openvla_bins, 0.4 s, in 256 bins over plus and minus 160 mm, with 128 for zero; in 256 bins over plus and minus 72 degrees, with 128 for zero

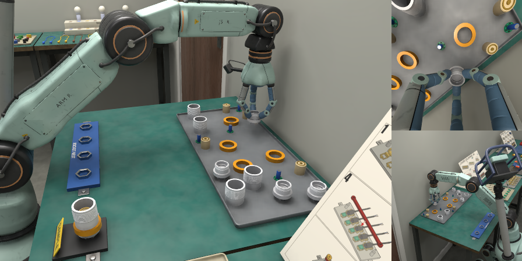R 168 -53 921, 0 89 46, 87 -22 44, 25, tips 0 -20 146, 18 10 147, -18 10 146. Base. Camera 444, 0 -89 -46

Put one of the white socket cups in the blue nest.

66 111 120 128 118 122 18 128 128 128 128 128 128 128 128 128 128 128 128
